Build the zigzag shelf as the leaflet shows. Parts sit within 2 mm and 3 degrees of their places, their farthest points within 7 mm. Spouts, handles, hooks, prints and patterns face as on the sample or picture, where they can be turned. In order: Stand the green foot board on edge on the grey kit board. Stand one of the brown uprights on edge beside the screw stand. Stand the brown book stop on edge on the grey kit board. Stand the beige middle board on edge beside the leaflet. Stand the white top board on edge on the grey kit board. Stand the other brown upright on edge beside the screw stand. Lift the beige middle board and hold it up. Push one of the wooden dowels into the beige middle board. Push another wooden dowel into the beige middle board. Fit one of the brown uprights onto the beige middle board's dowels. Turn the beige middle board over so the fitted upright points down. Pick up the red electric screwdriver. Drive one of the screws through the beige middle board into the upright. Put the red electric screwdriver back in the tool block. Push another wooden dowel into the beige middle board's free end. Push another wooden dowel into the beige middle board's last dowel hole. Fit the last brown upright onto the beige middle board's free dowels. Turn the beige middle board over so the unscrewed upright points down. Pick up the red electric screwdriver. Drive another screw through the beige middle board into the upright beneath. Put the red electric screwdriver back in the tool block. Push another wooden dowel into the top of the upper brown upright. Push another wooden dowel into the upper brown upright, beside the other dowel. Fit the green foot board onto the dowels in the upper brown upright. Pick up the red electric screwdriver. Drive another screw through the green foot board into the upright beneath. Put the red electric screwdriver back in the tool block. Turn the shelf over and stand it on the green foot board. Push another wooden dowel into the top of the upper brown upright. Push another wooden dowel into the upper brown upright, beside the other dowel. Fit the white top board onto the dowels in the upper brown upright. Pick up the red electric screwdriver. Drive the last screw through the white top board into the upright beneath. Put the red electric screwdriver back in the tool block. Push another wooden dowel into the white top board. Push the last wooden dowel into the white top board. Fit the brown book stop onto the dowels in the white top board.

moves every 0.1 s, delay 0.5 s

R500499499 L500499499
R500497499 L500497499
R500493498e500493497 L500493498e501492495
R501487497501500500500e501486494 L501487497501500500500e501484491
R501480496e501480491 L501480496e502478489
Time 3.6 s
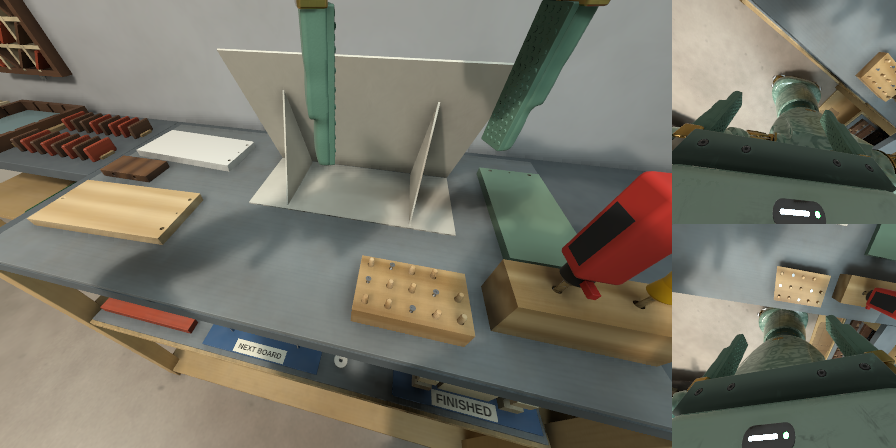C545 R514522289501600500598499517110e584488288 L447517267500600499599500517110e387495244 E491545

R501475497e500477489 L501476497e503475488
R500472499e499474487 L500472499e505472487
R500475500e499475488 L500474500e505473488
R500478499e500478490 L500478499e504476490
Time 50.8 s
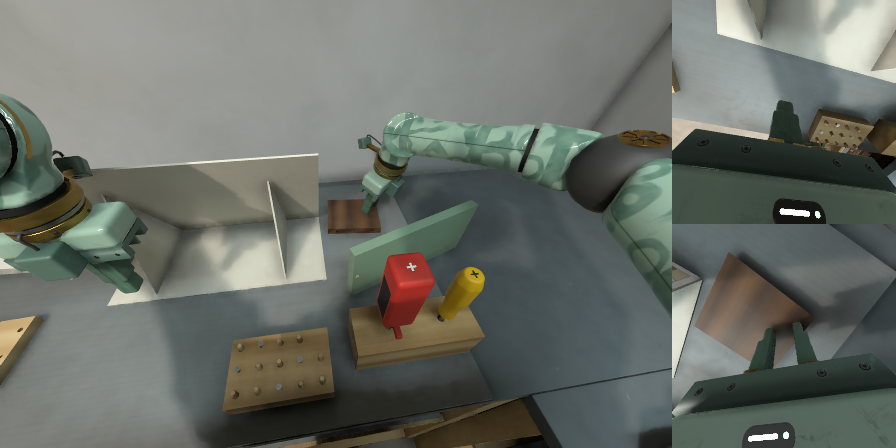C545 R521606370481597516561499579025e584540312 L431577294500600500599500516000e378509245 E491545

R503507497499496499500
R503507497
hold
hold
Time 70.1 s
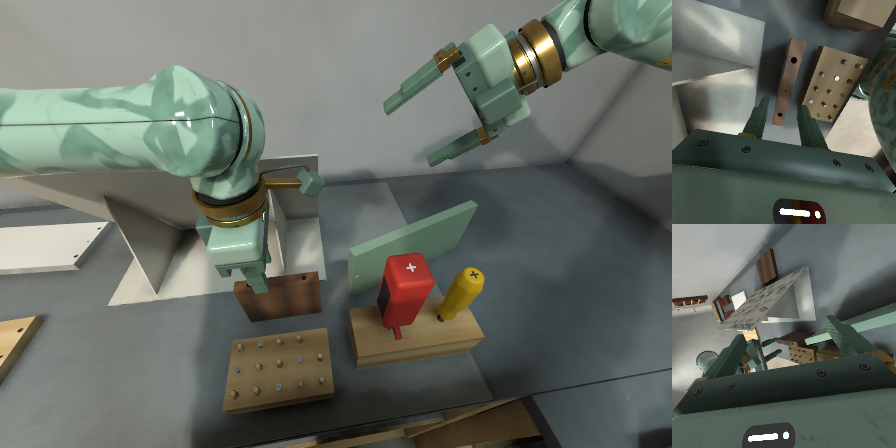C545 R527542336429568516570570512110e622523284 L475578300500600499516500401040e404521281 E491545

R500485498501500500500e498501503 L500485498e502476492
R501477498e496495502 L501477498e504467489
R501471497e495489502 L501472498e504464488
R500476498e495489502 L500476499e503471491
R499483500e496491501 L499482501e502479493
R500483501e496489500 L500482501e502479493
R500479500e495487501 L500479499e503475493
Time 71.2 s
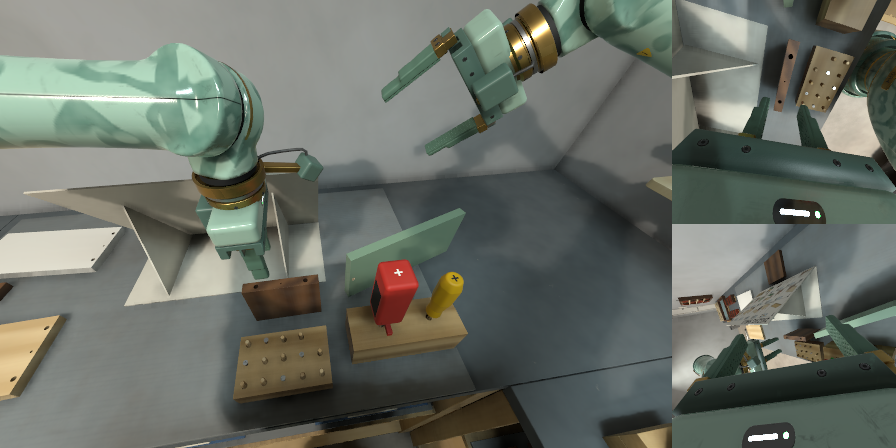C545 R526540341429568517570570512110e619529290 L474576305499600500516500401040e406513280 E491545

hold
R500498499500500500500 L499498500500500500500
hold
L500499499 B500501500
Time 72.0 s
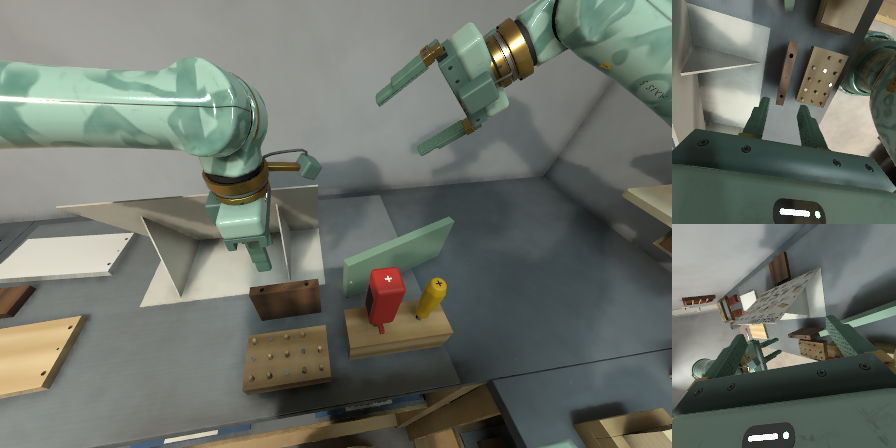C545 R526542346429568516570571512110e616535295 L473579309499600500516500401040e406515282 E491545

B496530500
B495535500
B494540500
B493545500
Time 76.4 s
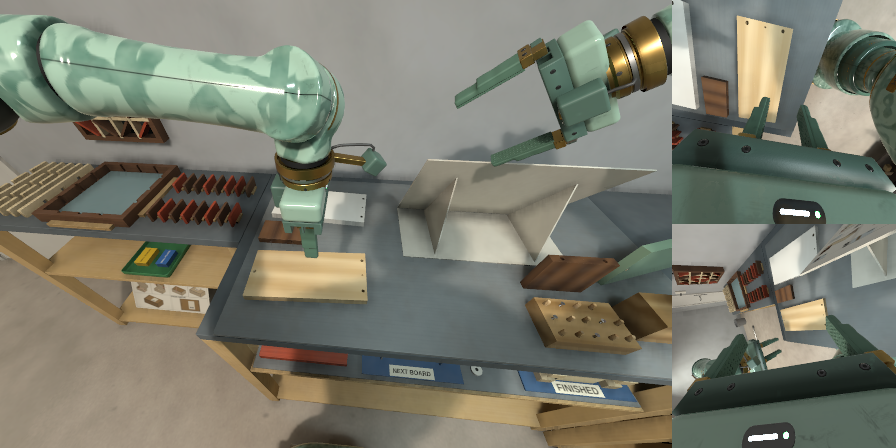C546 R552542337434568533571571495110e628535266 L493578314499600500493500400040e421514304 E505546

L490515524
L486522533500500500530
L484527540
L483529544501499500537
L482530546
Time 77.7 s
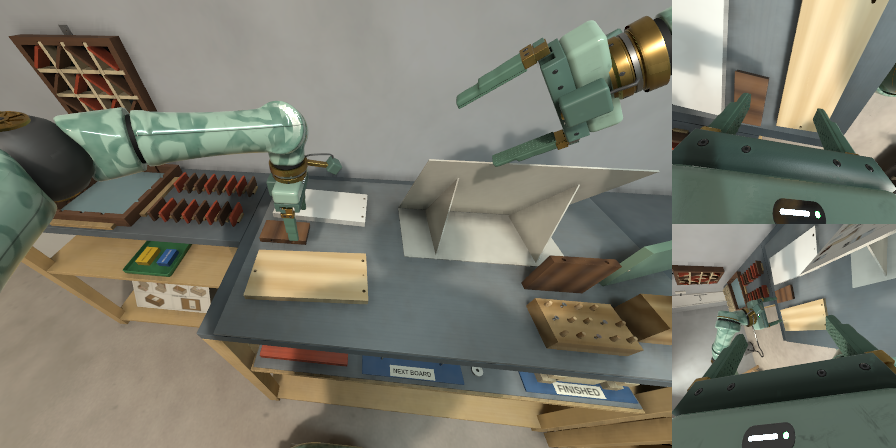C546 R552542337435568533571570495110e628535266 L477604352499600499493499400089e421538308 E505546

L499501503
hold
hold
hold
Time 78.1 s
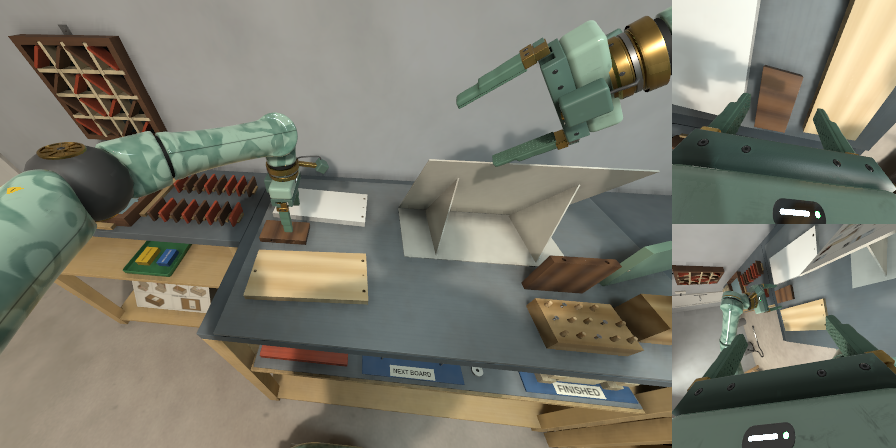C546 R552542337435568533571570495110e628535266 L472613364500600499494499400089e426545309 E505546

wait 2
L500508499500501500500
L501517499
L502525499500501501500
L502527499500502500500
L501525498
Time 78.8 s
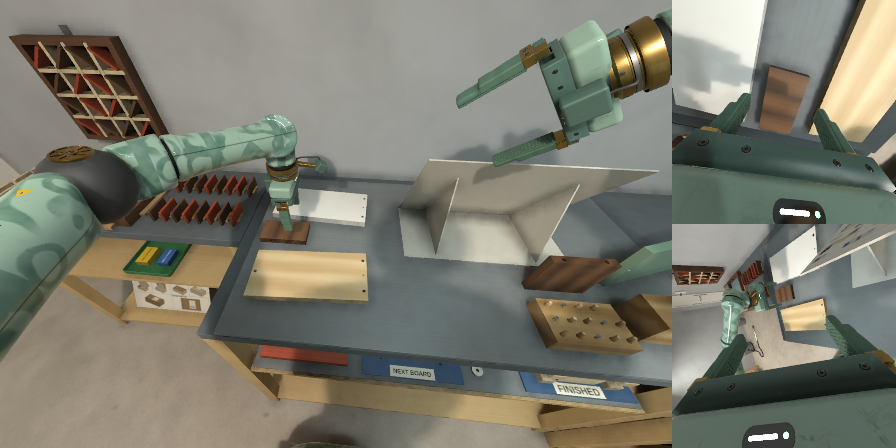C546 R552542337434568533571571495110e628535266 L472613365500600500494500400089e426546309 E505546

L500520499
L500515500501500500500
L500511500
hold
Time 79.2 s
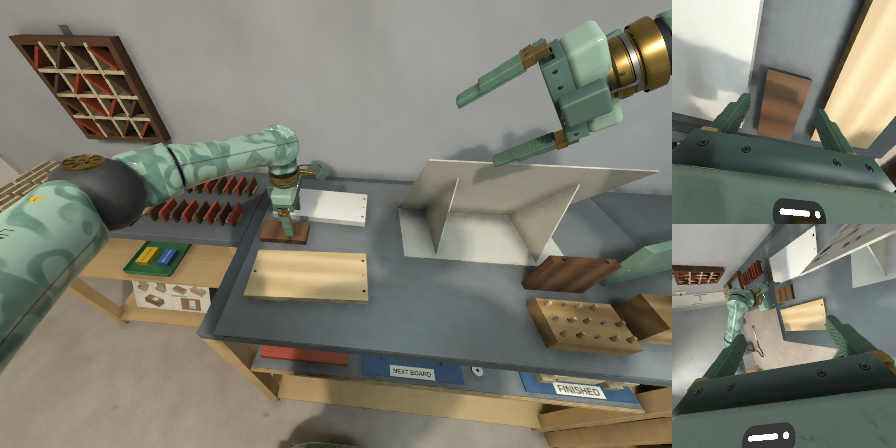C546 R552542337435568533571571495110e628535266 L473621364500600500492499400089e429551309 E505546

L500501499
hold
hold
L500500500500500500460
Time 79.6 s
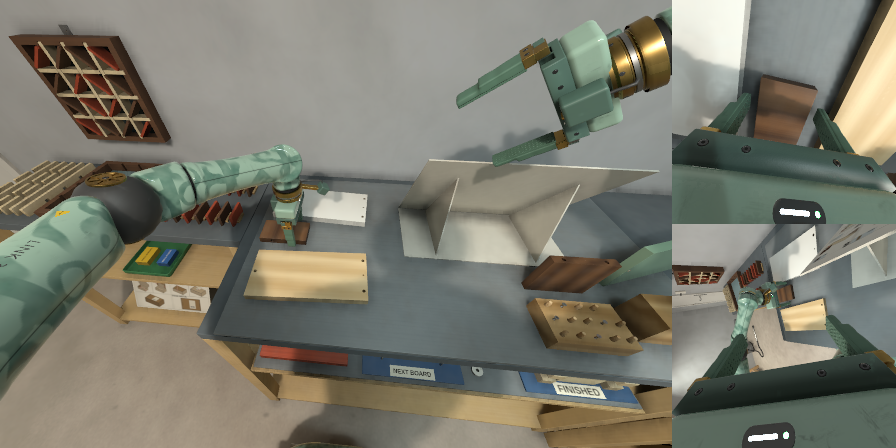C546 R552542337434568533571571495110e628535266 L473629364500600500491500400089e430555308 E505546

L500500500500500500460
L500499499500500500460
L500499499500500500490
L500499500500500500490
L500499500500500500490
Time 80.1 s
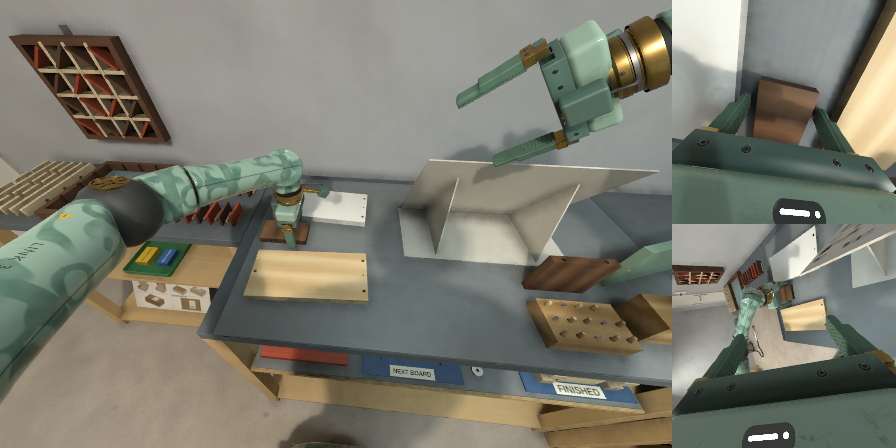C546 R552542337434568533571571495110e628535266 L473630364500600500491500400089e430556308 E505546

hold
hold
hold
hold
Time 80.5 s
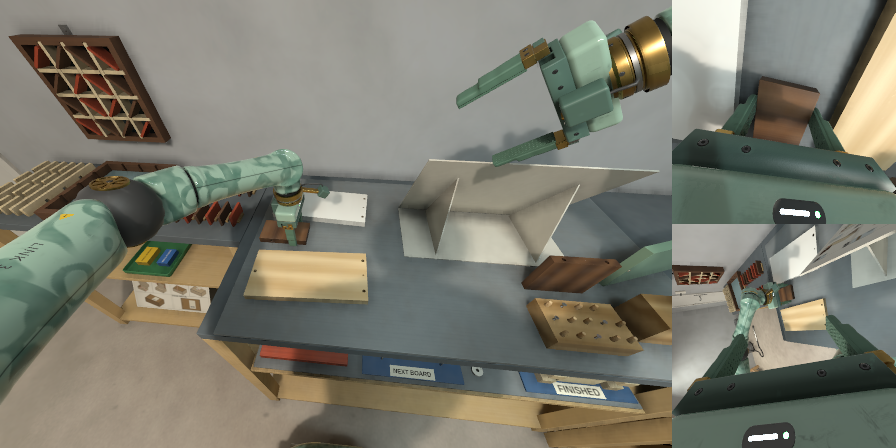C546 R552542337434568533571571495110e628535266 L473630364500600500491500400070e430556308 E505546

R495504499499499500500 L500496499
R490509498498498500500 L500491499
R481516498497497500500 L502485498500502499500e495489501
R474523497496496501491 L504481495500505498500e491487500
R469529497494494501500 L508477490501510495500e484488499
R465532497494494500460 L513476484501516492500
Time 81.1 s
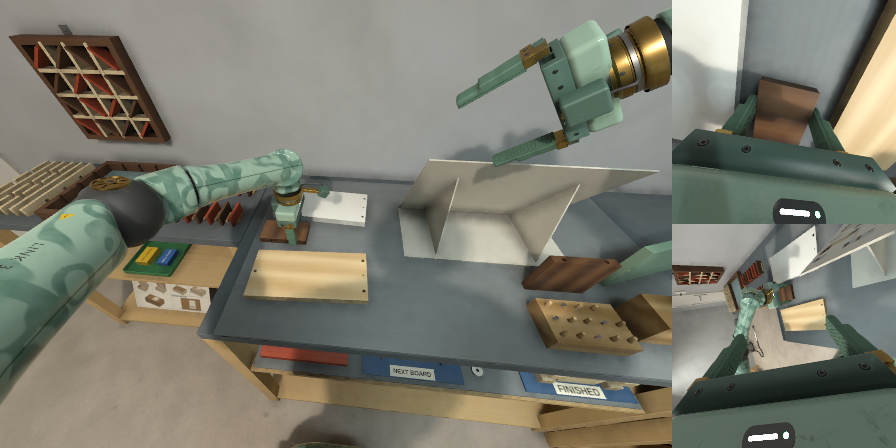C546 R551543337434568532571571495110e628535266 L473630364500600500491500400070e430555308 E505546

R464532497494494500460 L517476480501521490500
R465532496494494501473 L520477476502525488500
R468530496494494501500 L522476475503526487500
R471526497495495500500 L522477474504526487500
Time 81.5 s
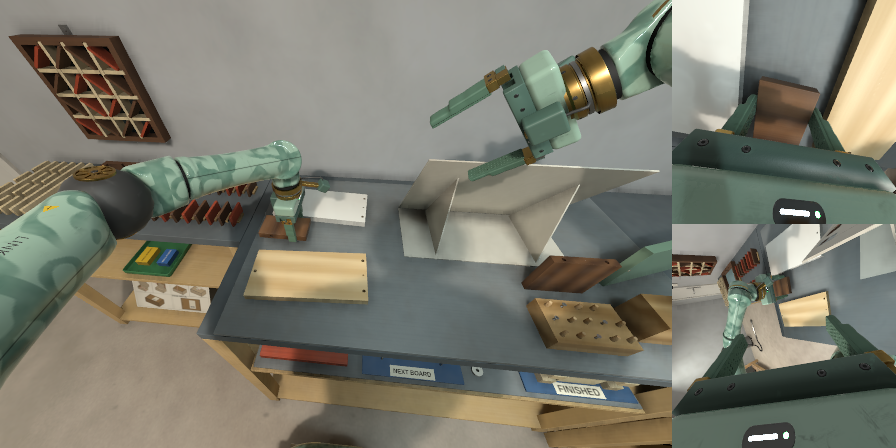C546 R541552336432569524570571495101e624539272 L475623362504600501484501401070e425551308 E505546

R479519498496496500500 L521476474506526486500
R487512498 L521476475507526486500
R494505498499499500500 L522476475508525486500
L522476475509524486500
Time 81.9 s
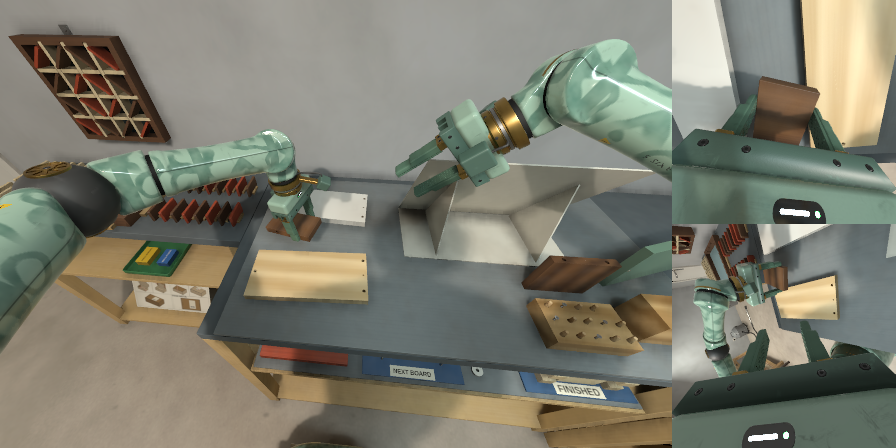C546 R527566334430570511570571495044e617544280 L483613353520598500453510412070e416550306 E505546

L521476474511523486500
L521476474512523486500e490506494
L521476475513522486500
L521476476514521486500
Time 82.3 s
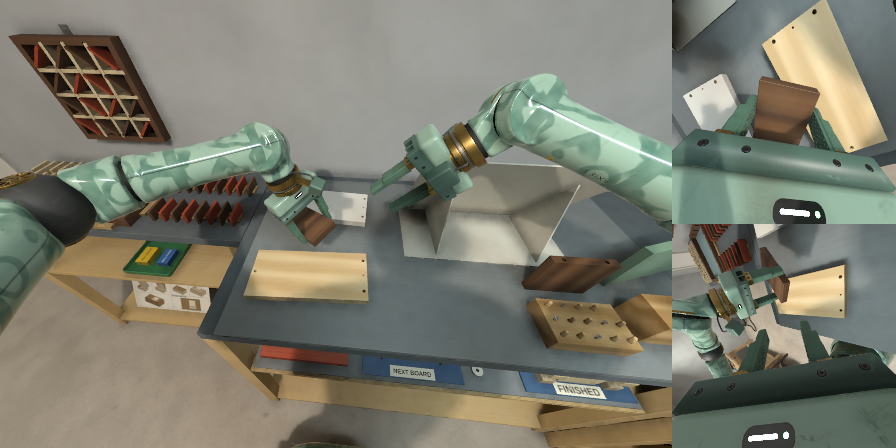C546 R520572334430571505571571495044e613547284 L493602341542591498426533441070e410552303 E505546

L519478477514519487500
L516480479512517489500
L512485484509513492500
L508490490506508494500
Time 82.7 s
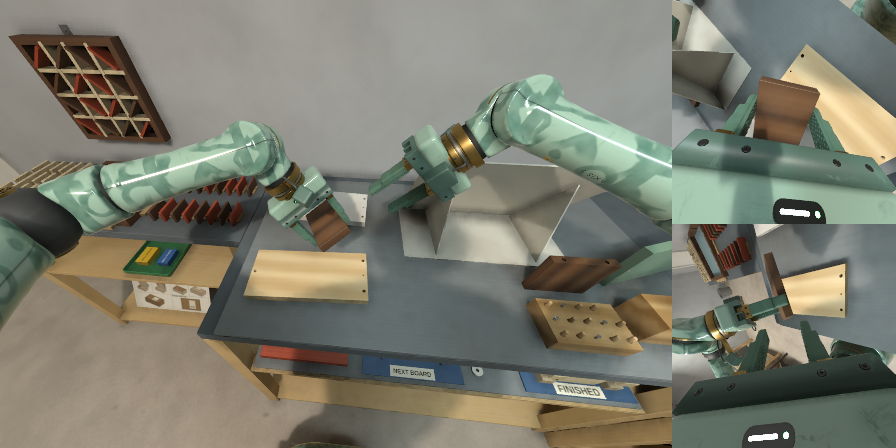C546 R520572334430571505571570495044e612547284 L501593332557582497421554471070e406555301 E505546

L504495495
L501498498501501499500
hold
hold
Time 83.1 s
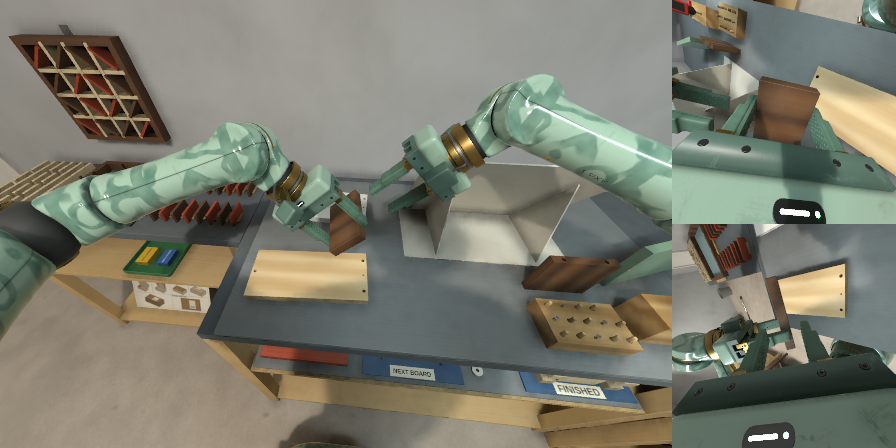C546 R520572334430571505571570495044e612547284 L508585324569573495427569501070e405559299 E505546

hold
hold
hold
R495503500
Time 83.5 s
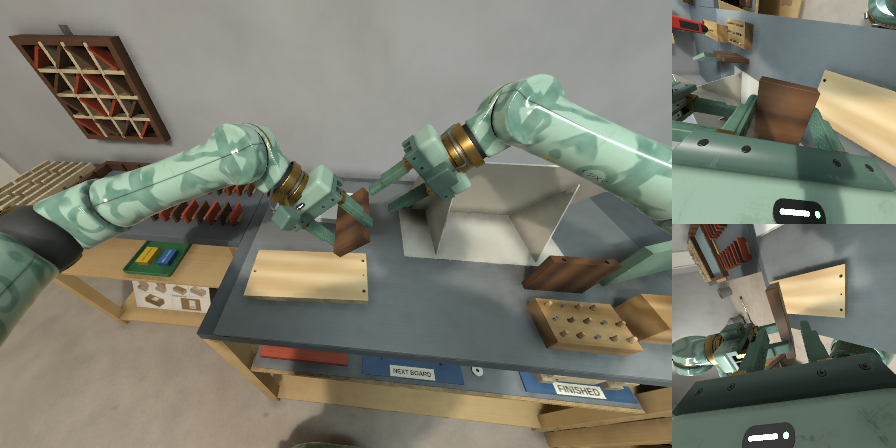C546 R520572334430571505571570495044e613547284 L510584323570571495429571505070e405560299 E505546

R490507501501499501500
R483513502
R479518502501499501500
R478520502
R479519501501499500484
R485514500
R491509500
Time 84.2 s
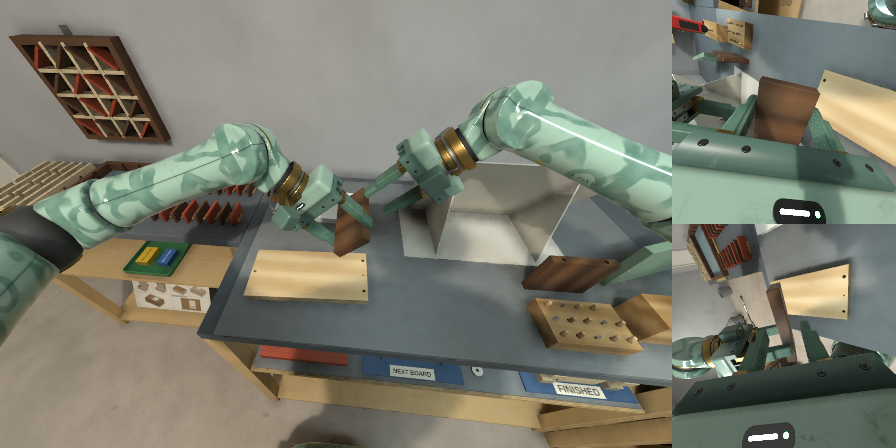C546 R516575334429570505570571496044e610549285 L509584323570571495429571505070e405560299 E505546

hold
hold
hold
R500499500500501500472
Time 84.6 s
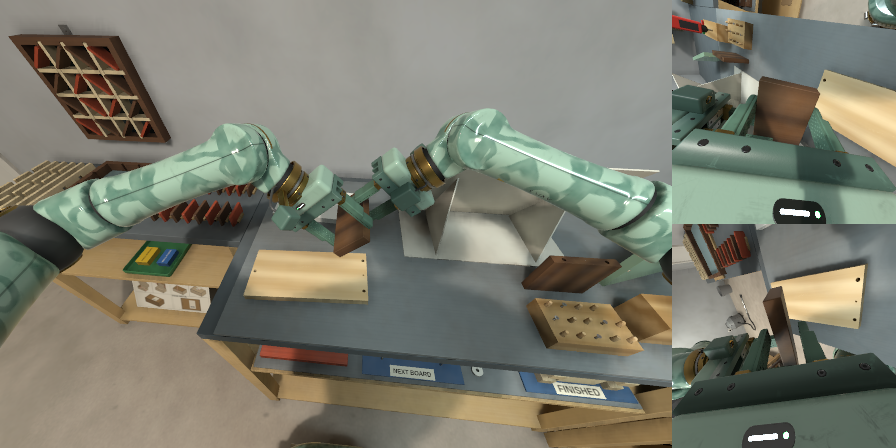C546 R508583335429570505570571498028e605554288 L510584323570571495429571505070e405559299 E505546

hold
R500500499500500500500
hold
hold
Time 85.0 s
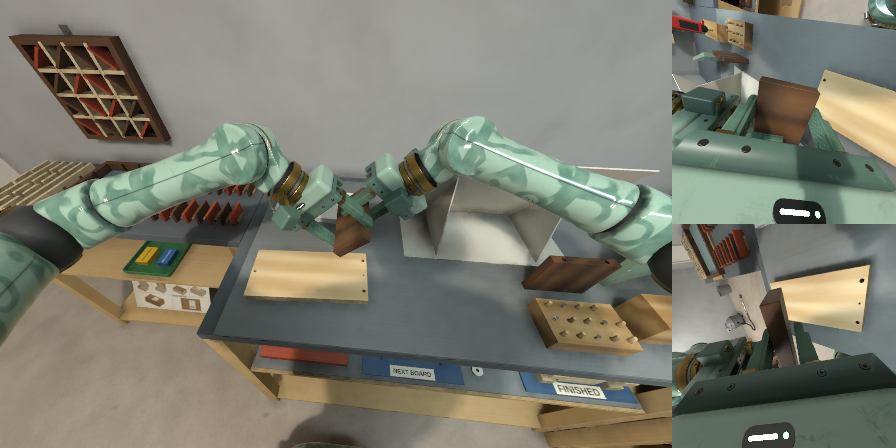C546 R507584335429570505570571498028e604554289 L510584323570571495429571505070e405560299 E505546

hold
L500499500500500500516
hold
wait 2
L498498499
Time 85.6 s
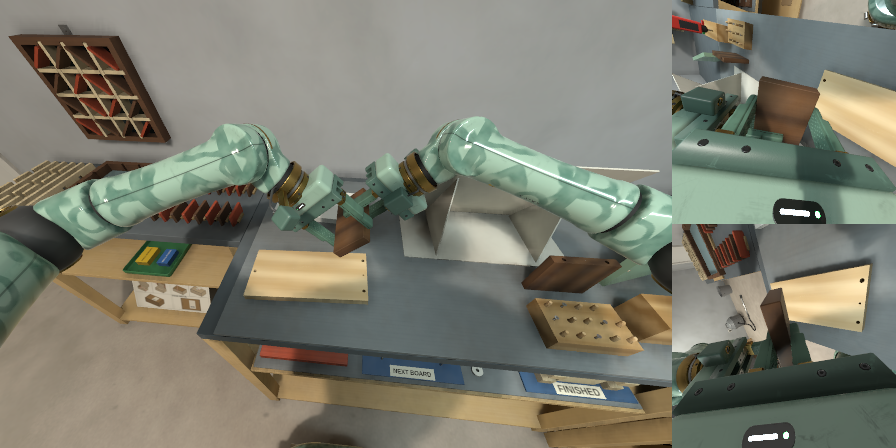C546 R507584335429570505570572497017e604554289 L510584323570571495429571505070e405560299 E505546

L496496499
L492492500
L489488500
L486485500
L484483500
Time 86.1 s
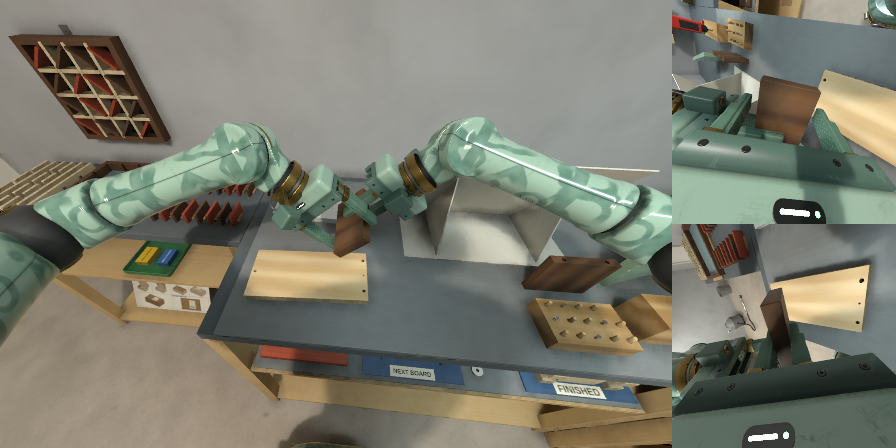C546 R507584335429570505570571497017e604554289 L510583323570571495429571505086e405559299 E505546

L487487500
hold
hold
hold
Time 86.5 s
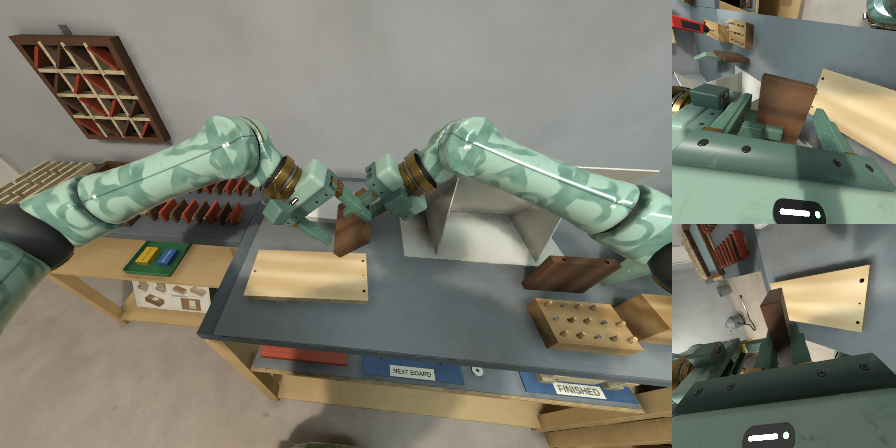C546 R507584335429570505570571497017e604554289 L506580323570571495429571505086e401557298 E505546

L500499499
R501499499 L499499499
R507502499500500498500 L493499500
R515505498500500496500 L485498501
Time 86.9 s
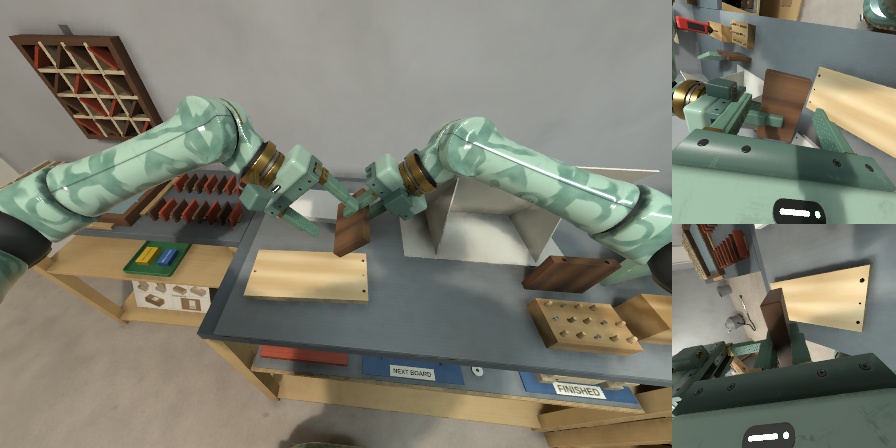C546 R507584335429570505570571497017e604554289 L502576323570571495429571505086e399555297 E505546

R527510496499500493500 L475497501
R538515495499500490500 L470497501
R547519494498501487500 L473498501
R552521493498501485500 L481499501
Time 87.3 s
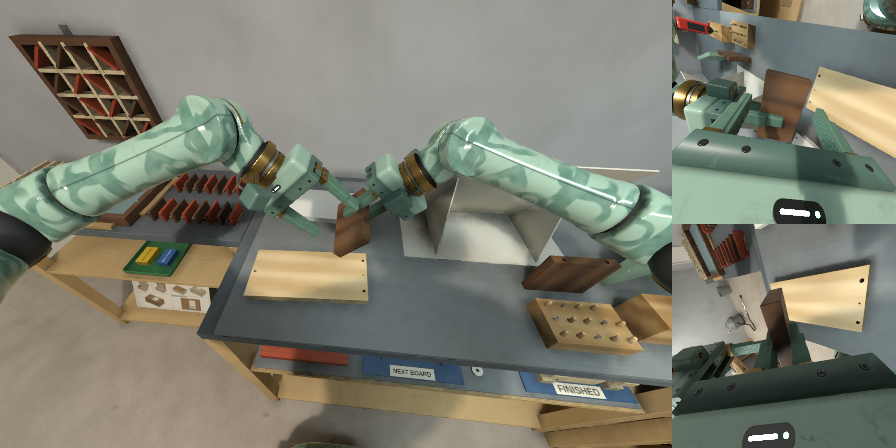C546 R507584335429570505570571497017e605554288 L501576323570571495429571505086e398555296 E505546

R554522493498500485500 L490499501
R555522493498500485500
R555522493498501485500
R555521493499501484500 L500500499
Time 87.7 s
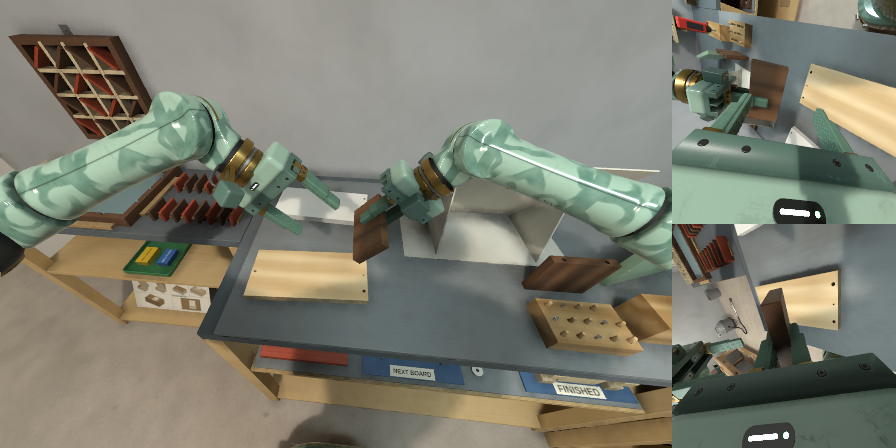C546 R520589334438578505578562497017e612552284 L491575324571571495430571505086e391554290 E505546

R555522493499500484500
R555521493498500485500
R556521493498501485500
R555521493499501485500
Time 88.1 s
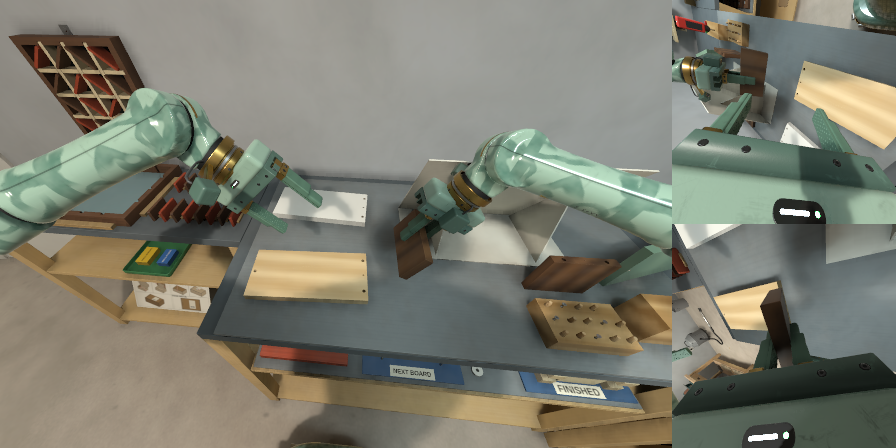C546 R543599331456590503589544495017e620550277 L487574325570571495429571505086e389554289 E505546

R551521494499500485500
R544520494499500487500
R533518496499501490500
R522515497499501494500
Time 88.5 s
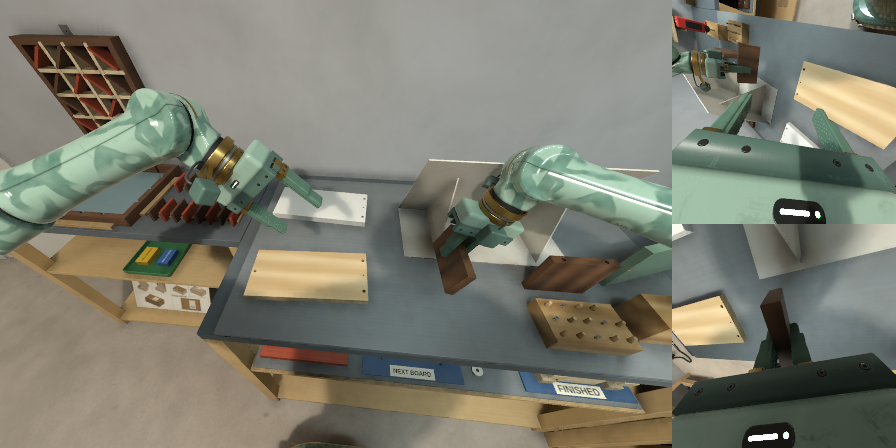C546 R566608329476597502597524494017e625549270 L487575325570571495429571505086e389554289 E505546

R511511498500500497500
R503507499
R500503500
hold
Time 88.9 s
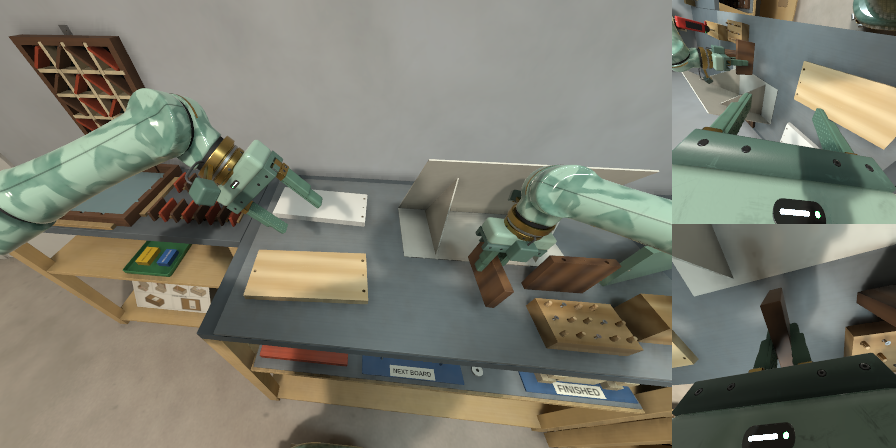C546 R587617327496600501600504493017e628550265 L487575325570571495429571505086e389554289 E505546

hold
hold
R500500500
R500502500
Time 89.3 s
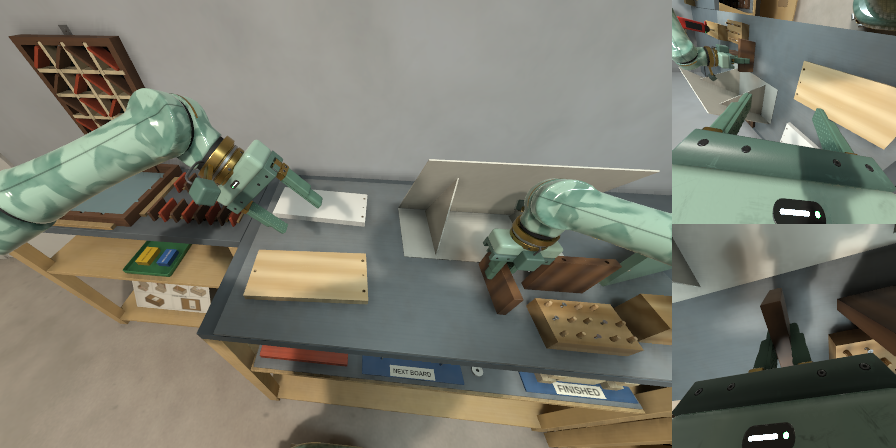C546 R591622326500600501600500493017e628552265 L487575325570571495429571505086e389554289 E505546

R500504499
R500504499
R500504500
R500504500
R500505500
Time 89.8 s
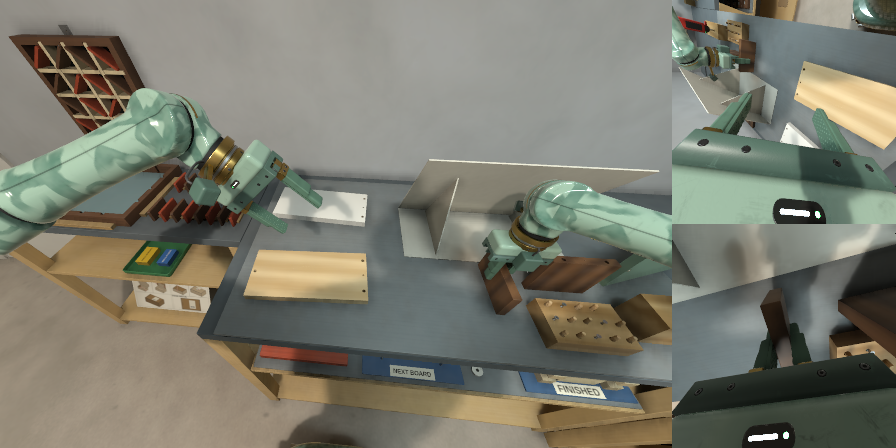C546 R591622326500600501600500493017e628552265 L487575325570571495429571505086e389554289 E505546

R500506499
R500499499
hold
hold
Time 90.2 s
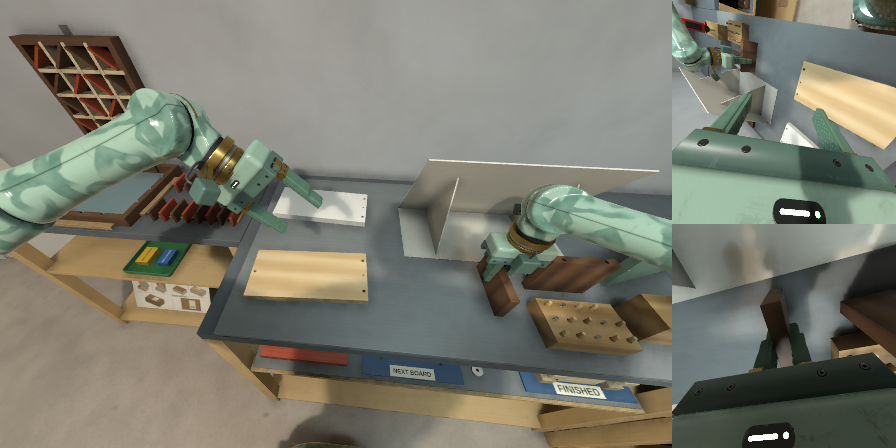C546 R591624326500600500600500493017e628553265 L487575325570571495429571505086e389554289 E505546

hold
hold
hold
R500500500500500500523
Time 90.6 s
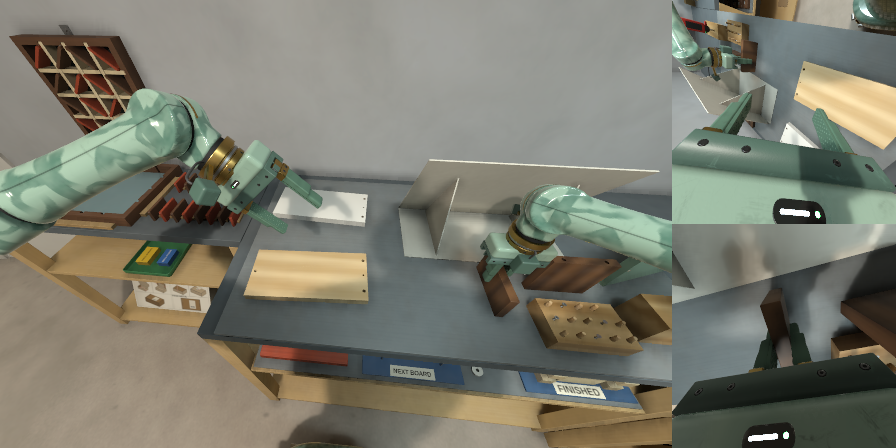C546 R591624326500600500600500493017e628553265 L487575324570571495429571505086e389554289 E505546

hold
hold
hold
hold
hold
